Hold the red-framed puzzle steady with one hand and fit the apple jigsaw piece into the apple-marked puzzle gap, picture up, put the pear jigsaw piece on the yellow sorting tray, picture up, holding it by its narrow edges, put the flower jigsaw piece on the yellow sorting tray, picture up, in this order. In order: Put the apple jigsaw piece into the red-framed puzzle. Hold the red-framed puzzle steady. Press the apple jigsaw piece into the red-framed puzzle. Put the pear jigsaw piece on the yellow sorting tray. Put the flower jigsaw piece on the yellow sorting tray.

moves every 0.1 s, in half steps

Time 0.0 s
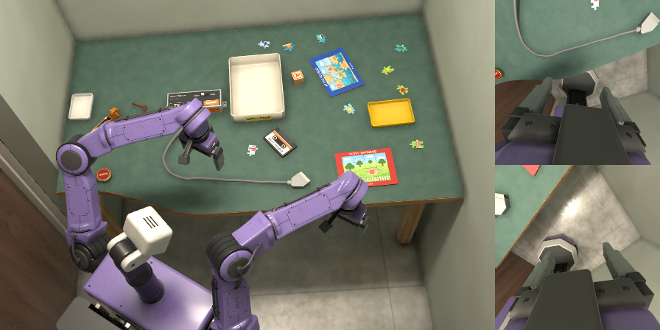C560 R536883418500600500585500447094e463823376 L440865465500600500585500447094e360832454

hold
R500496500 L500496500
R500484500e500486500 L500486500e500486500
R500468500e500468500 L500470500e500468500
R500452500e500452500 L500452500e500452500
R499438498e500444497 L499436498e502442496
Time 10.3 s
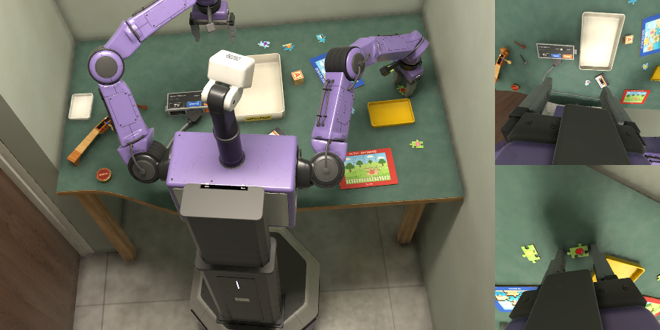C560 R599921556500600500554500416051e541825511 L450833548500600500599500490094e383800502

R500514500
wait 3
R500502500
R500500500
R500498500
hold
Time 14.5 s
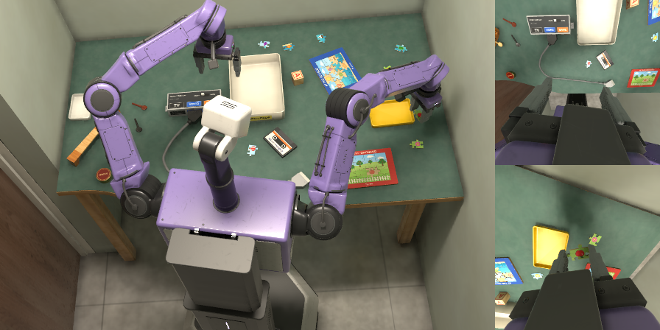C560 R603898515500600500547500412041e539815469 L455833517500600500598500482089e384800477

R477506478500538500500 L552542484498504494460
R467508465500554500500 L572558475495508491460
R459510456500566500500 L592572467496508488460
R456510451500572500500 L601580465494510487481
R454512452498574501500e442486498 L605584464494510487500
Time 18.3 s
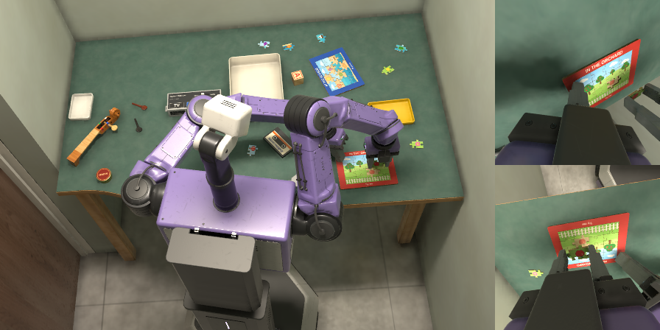C560 R568907478500600500400500492041e512796451 L542919490536591482581459459000e440851494

L500510500
hold
L500504500
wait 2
R494520502500502500500
R489542506500504500500
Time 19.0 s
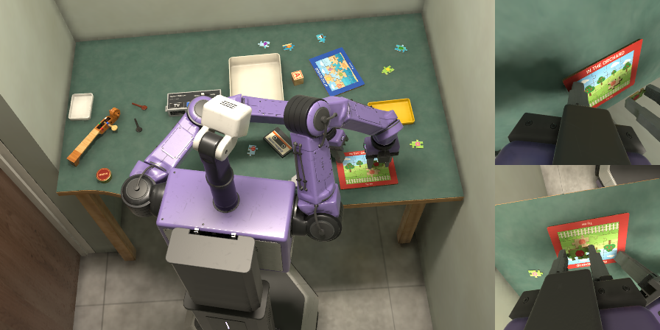C560 R567908478500600500400500492041e512796451 L542919490537591482581459459000e440852494

R488562504
R491566505500504500500
R496552501
R498536501
R498518501
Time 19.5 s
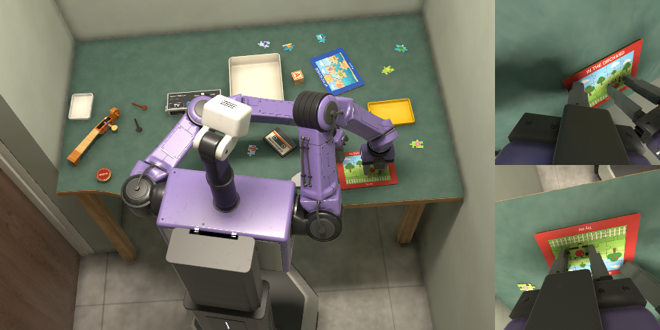C560 R566919478500600500400500495041e517799457 L542919490537591482581459459000e440852494

R500512500
hold
hold
hold
R501502502500500500510
R501502502500500500507
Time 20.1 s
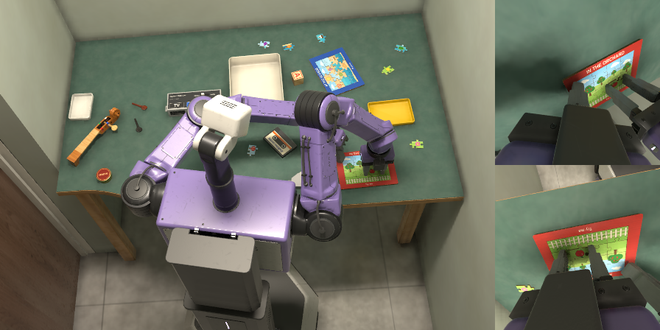C560 R566920478500600500400500495043e518800458 L542919490537591482581459459000e440852494

hold
hold
R500498500
R500492500
R498488501
R494490502
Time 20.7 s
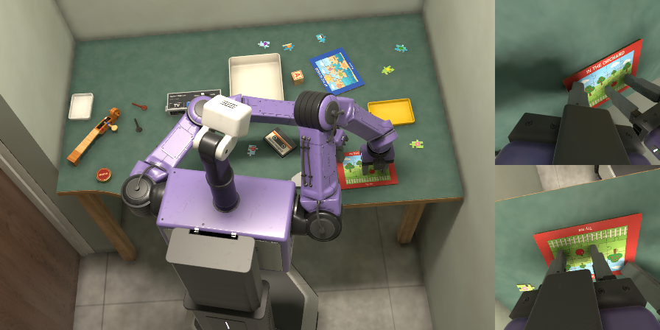C560 R566919478500600500400500495048e518799457 L542919490537591482581459459000e440852494

R491496502500500500465
R494504502
R498508501
R500512500
R500512500
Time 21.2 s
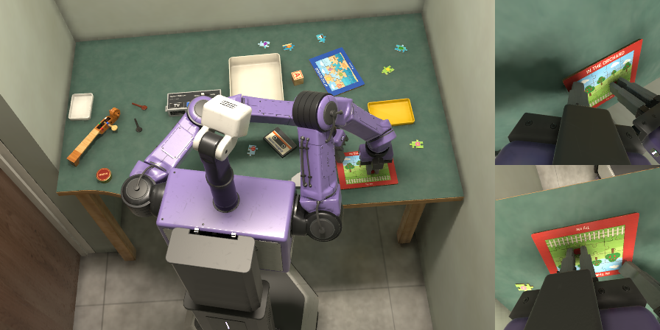C560 R565920479500600500400500495013e517799457 L542919490537591482581459459000e440852494

hold
hold
hold
R500478500 L500480500
R500450500 L500452500
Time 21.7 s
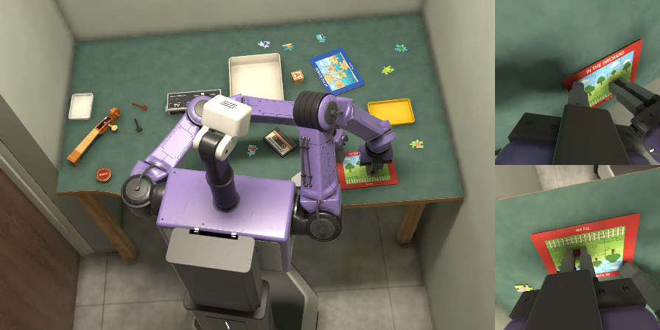C560 R565919479500600500400500495013e517799457 L542918490536591482582459459000e440852494

R500412500e459466446 L500414500
R499388498500500500540e453462432 L499390498500500500540
R499392498500500500540 L499394498500500500540
R502414499500500500538e470476447 L500416500500500500540
R501450502e486486467 L500450500500500500517
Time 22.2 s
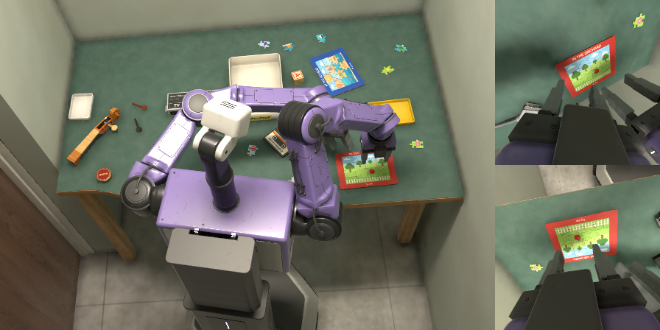C560 R565900478500600501400500494057e508793446 L542899489537591482581459459057e439842493

hold
R500494500
hold
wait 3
Re509496495
Re522490485
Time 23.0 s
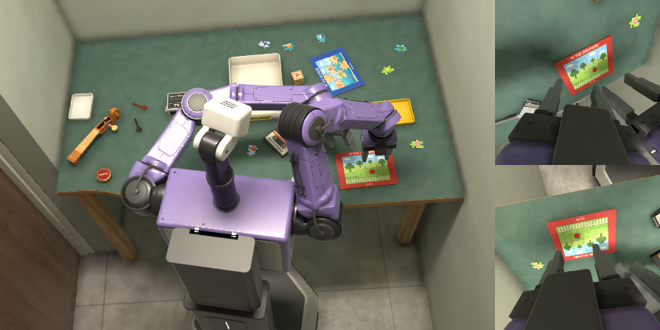C560 R565898478500600500400500495057e508792443 L542897489537591482581459459056e438841493

Re531484478
hold
hold
hold
hold
B501500502
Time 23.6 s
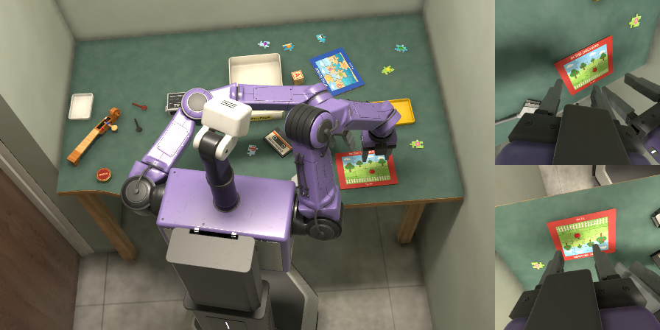C560 R565898479500600500400500495057e512790440 L542898490537591482581459459056e438841493

B505500512
B512500529
R498500504 L498500504 B520501548
R496500508 L496502508 B526501562
B530502569
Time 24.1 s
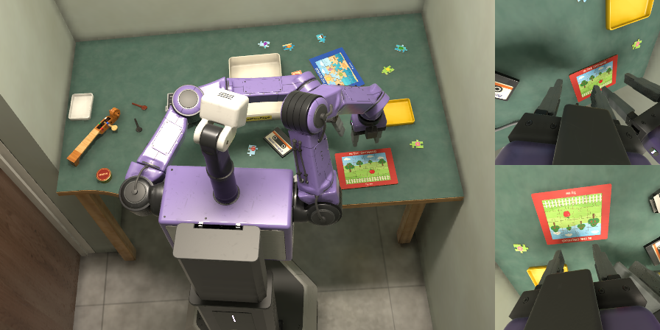C560 R557898497500600501401500483057e509790453 L533897505538591486586459468056e429840498

R497500503 L497500503 B530502569
B527502562
B521501548
B513501530
L503498495
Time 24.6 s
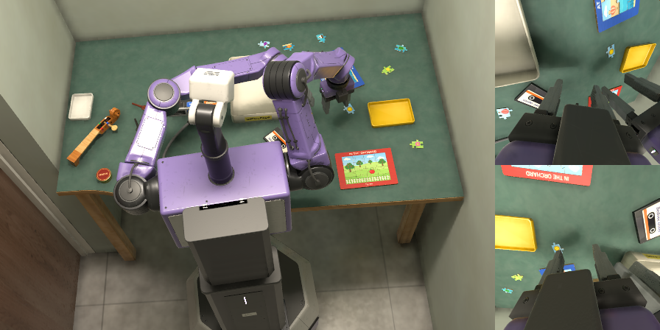C560 R538898527500600500406500465057e500790474 L513898531541591493590459485056e413841502

R505498493 L505498493
hold
hold
hold
hold
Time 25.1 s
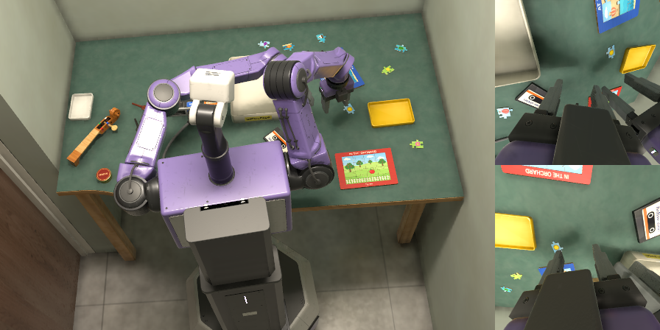C560 R538898527500600500406500465057e500790474 L513897530540591494590459485056e413841502

R500500500 L500500500
hold
hold
hold
R512502511500498500500
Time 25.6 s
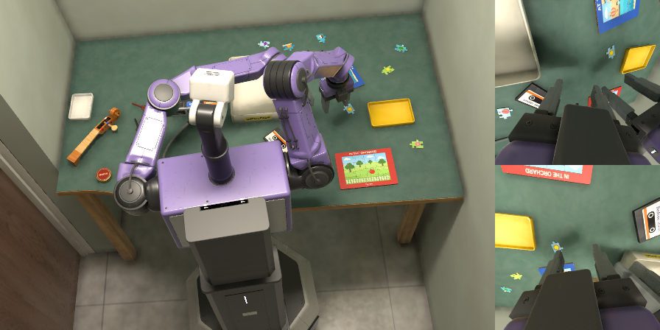C560 R538898527500600500406500465057e500790474 L513898530540591494590459485056e413841502

R527504527500496500500
R550508552500492500500
R568510571500490500500
R580514587500488500500
R588514594502488499500
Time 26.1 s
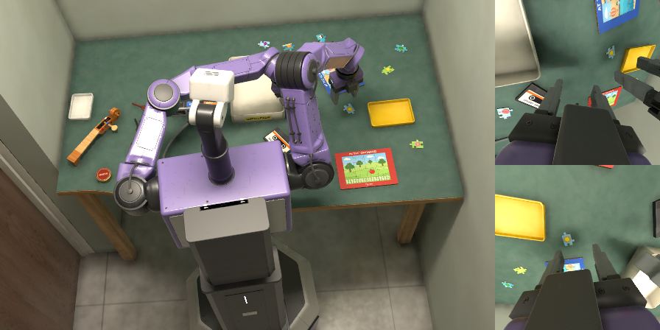C560 R546899535500600500408500461057e508793484 L513897530540591494590459485056e413841502

R590514597502486499500
R593514597502486499500
R593514597502486499500
R593514597502488499500
R592514598502488499500
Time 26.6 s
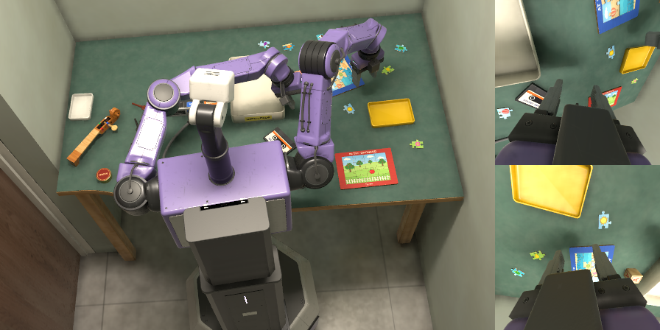C560 R567903557499600499413499451057e524804500 L513897530540591494590459485056e413841502

R590514597502486499500
R585514593502486499500
R578512584502488499500
R560508565502492499500
R542506543502494499500
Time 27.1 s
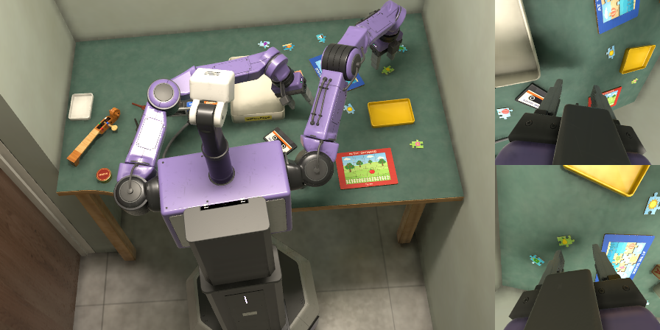C560 R583905575500600499417499444057e539822510 L513898530540591494590459485056e413841502

R522502524
R509500511
hold
hold
hold
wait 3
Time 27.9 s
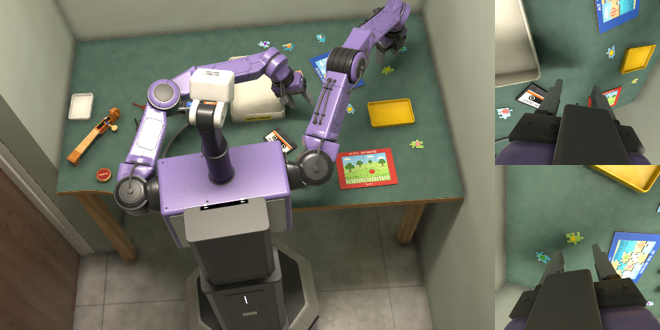C560 R586906578500600500418500442057e541826511 L513898530540591494590459485056e413841502

R503520497500502500500
R507544497500506500500
R511572494500508500500
R512582496
R507572497502504499500
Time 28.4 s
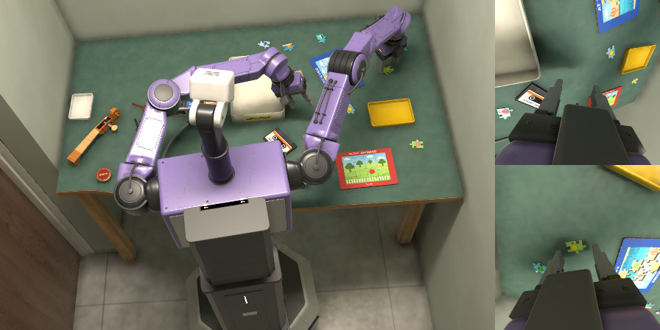C560 R588917577500600500416500445057e543831513 L513898530540591494590459485056e413841502

R504550499
R502526499
hold
hold
hold
hold
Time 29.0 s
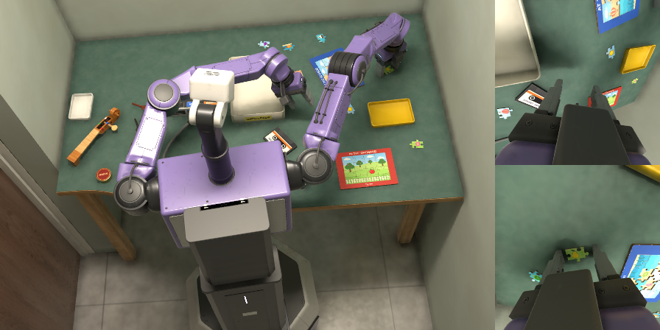C560 R588922577500600500416500446057e543834514 L513897530540591494590459485056e413841502

R500498500500500500481
hold
hold
hold
R499500498500500500495
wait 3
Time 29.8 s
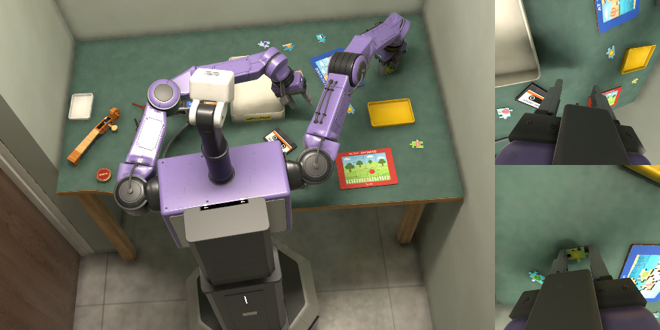C560 R588922577500600500416500446041e543834514 L513897530540591494590459485056e413841502

R498474501500498500500
R500446500500490500500
R501410494500472500500
R502394480500454500500
R505408452498442501500
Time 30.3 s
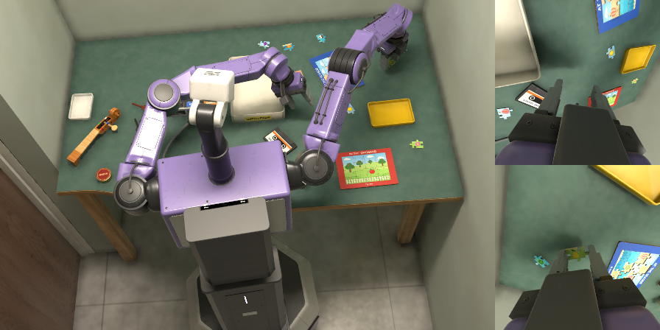C560 R589908576500600501426501433041e543827511 L513898530540591494590459485056e413841502

R510438423498436501500
R514472396497432500500
R517492384497428500500
R517504374497428500500
R517512368498430501500
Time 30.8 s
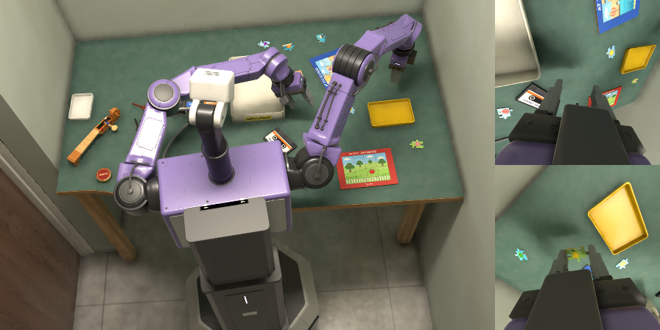C560 R592903555501600500466501406041e544810498 L513898530540591493590459485056e413841502

R519516367498434501500
R518516373498438501500
R514514396497450500500
R510510426497464500500
R505508458
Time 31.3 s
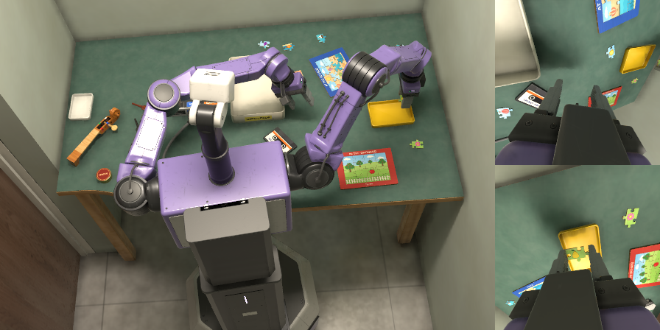C560 R595905533500600500503500400041e549801484 L513897530540591494590459485056e413841502

R501504482500490500500
R501502494500498500500
hold
hold
hold
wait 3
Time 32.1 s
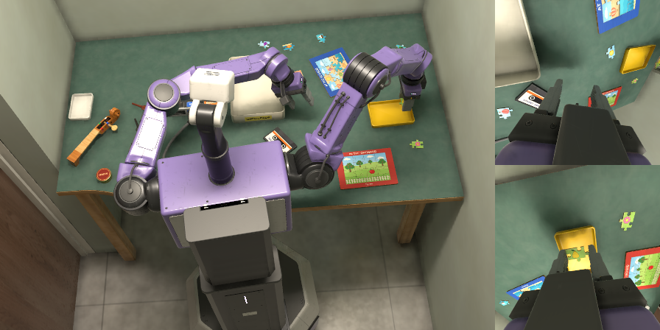C560 R595906531500600500505500400041e550800482 L513897530540591494590459485056e413841502

R500520500
R500542500
R500568503
R500576503
R501566502
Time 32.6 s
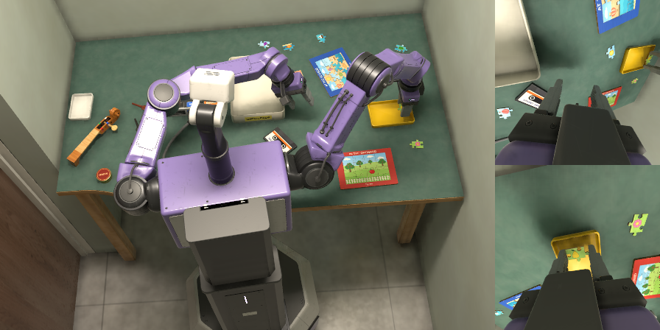C560 R595916532500600500505500400041e552804486 L513898530540591494590459485056e413841502

R500546500
R499524498
R499510498500500500510
R499504498500500500507
R500500500
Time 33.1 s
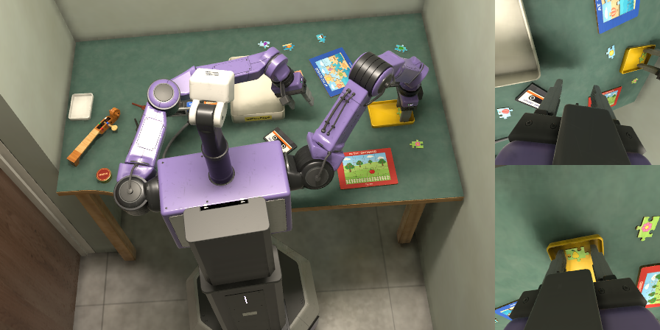C560 R595921532500600500505500400048e554807488 L513897530540591494590459485056e413841502

hold
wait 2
R500474500
R500450497500502500500
R505422483500504500500
R511412460500508500500
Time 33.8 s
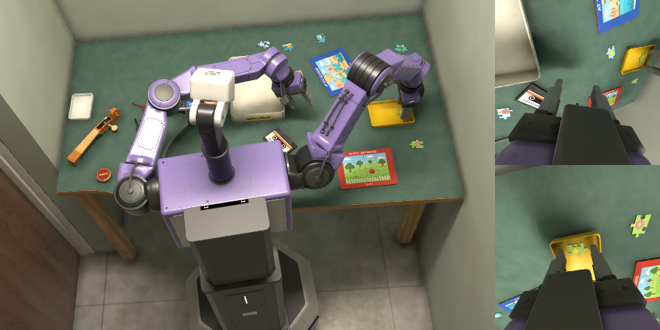C560 R596915531500600500504500400048e552804486 L513898530540591494590459485056e413841502

R522428426500512500500e463454463
R533456397500516500500e461464477
R537482380498516501500e462478494
R538496382500514500500e474488503
R531502401500510500500e482496509
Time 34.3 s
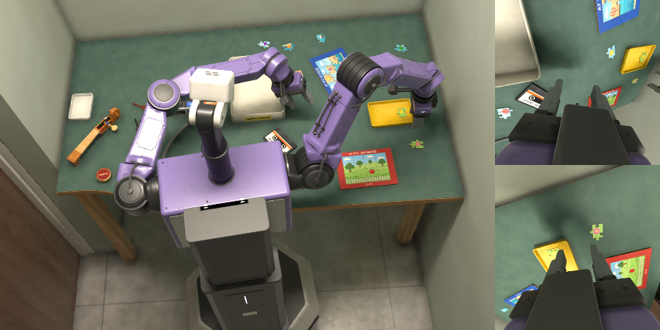C560 R602905512500600500495500400048e545797480 L513898530540591494590459485056e413841502

R522502426e487500513
R513502456499504498500
hold
hold
hold
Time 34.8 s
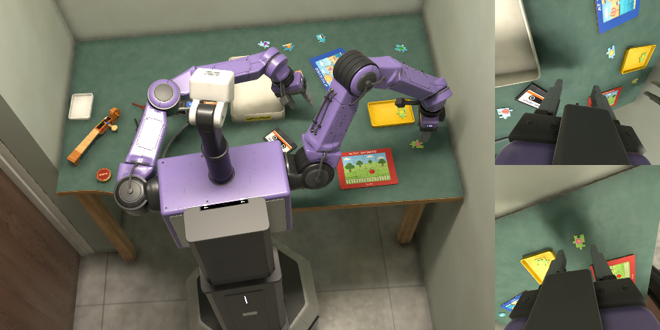C560 R605906502501600500491500400048e543797482 L513898530540591494590459485056e413841502

hold
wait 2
R497522500
R496546498
R495572497
R495582497
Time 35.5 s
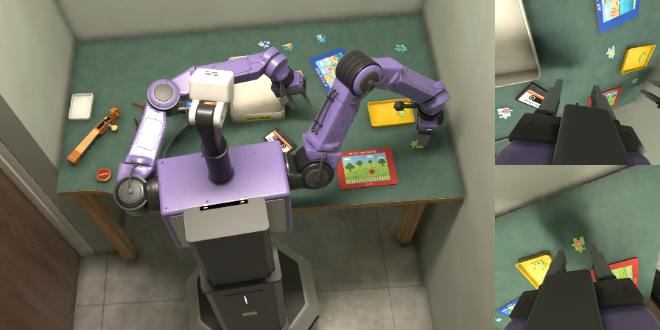C560 R605911502501600500492500400048e546799483 L513897530540591494590459485056e413841502

R496570498
R496550498
R497526500
R499510498500500500500
R500502500
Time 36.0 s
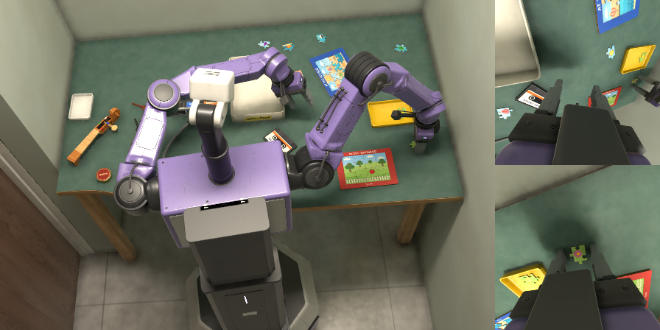C560 R604922502500600500492500400048e551803485 L513897530540591494590459485056e413841502

hold
hold
hold
R500500500500500500479
hold
hold
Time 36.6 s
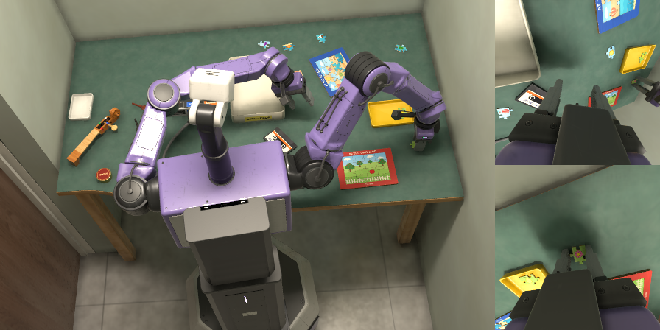C560 R604922502500600500491500400031e551803486 L513897530540591494590459485056e413841502

hold
hold
R499500498500500500495
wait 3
R500476500
R498452501
R493420511500496500500
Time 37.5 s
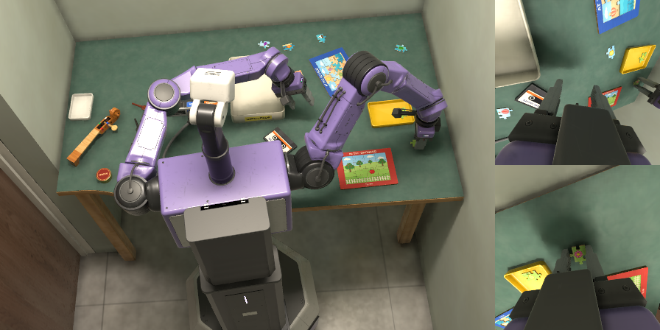C560 R604917502500600500491500400031e550802485 L513898530540591494590459485056e413841502

R479408522500492500500
R458420549500488500500
R437448571500486500500
R422476591498486501500
R417492598500486503500
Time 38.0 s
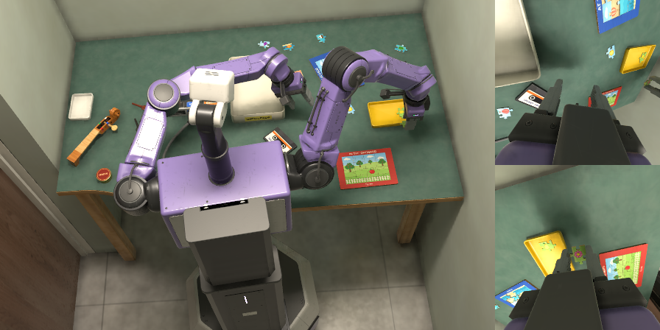C560 R594905514501600500500500400031e537796485 L513897530540591494590459485056e413841502

R417500598500488503500
R422504591501490502500
R435504573501492502500
R453504553501494502500
R473502530
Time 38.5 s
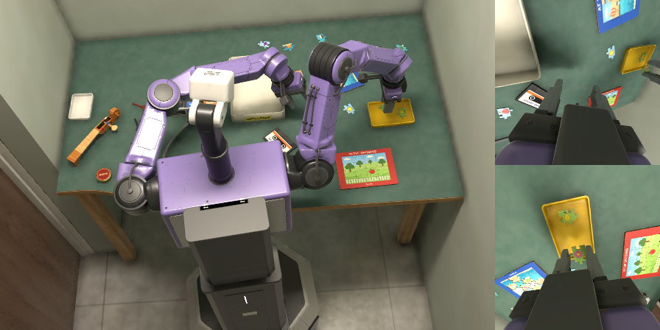C560 R580905530500600499506500400031e529797490 L513898530540591494590459485056e413841502

R487500513502498499500
hold
R500498500
R500500500500500500500
hold
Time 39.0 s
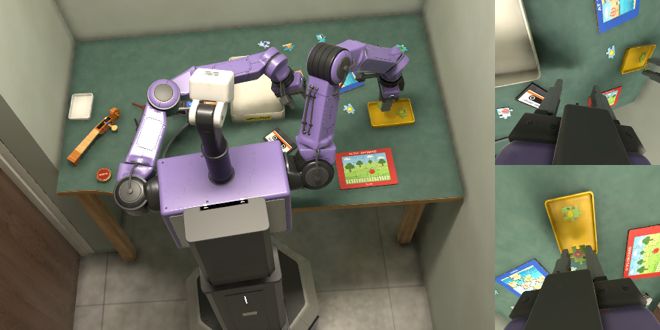C560 R579905531500600500507500400031e528797491 L513897530540591494590459485056e413841502

hold
hold
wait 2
R497520500
R494542499
R493568498
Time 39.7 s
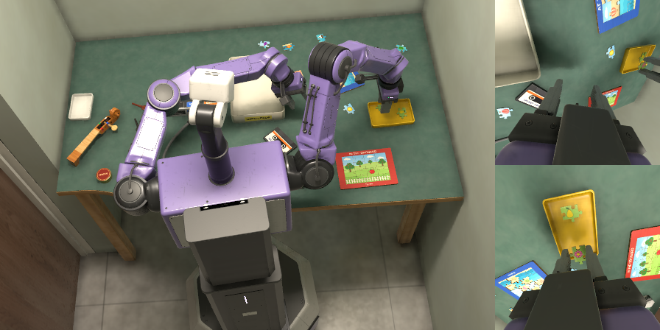C560 R578909531500600500507500400031e529798492 L513897530540591494590459485056e413841502

R493576498
R494566499
R497548500
hold
R500510500500500500510
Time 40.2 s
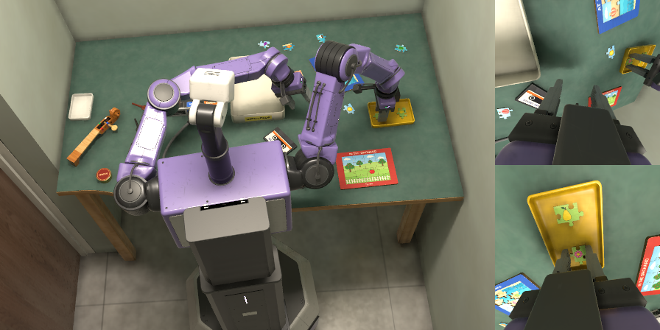C560 R578920531500600500507500400031e533803497 L513897530540591494590459485056e413841502

R500502500500500500507
hold
hold
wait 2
R500476500
R500448500
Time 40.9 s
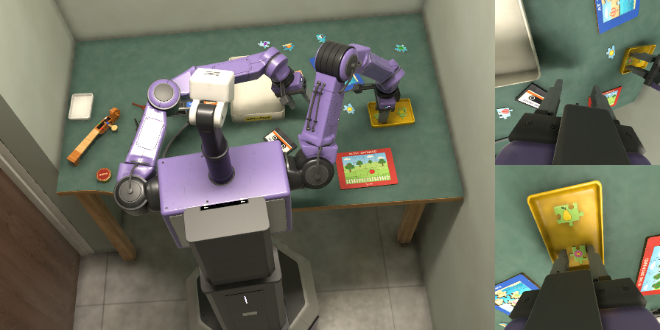C560 R578919531500600500507500400038e533803497 L513898530540591494590459485056e413841502

R500408500
R499382498
R499366498
R499366498500500500532
R500388500e462472459
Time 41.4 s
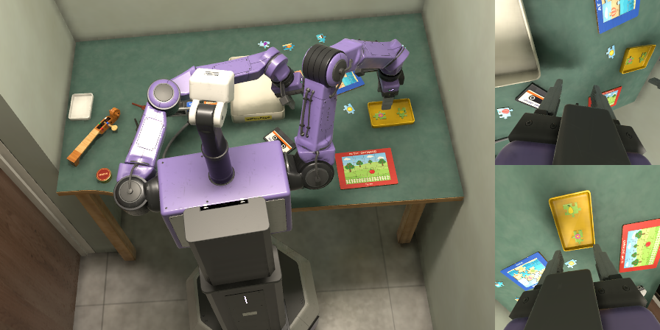C560 R578895531500600500507500400070e525794487 L513897530540591494590459485056e413841502

R500416500e472482471
R500452500
hold
hold
hold
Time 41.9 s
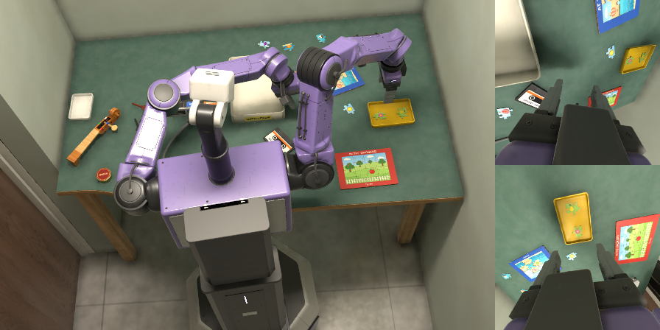C560 R578887531500600500507500400070e521792483 L513897530540591494590459485056e413841502

hold
hold
hold
hold
hold
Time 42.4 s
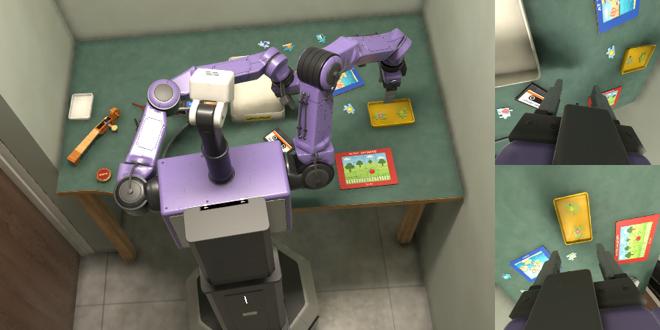C560 R578887531500600500507500400070e521792483 L513897530540591494590459485056e413841502

done
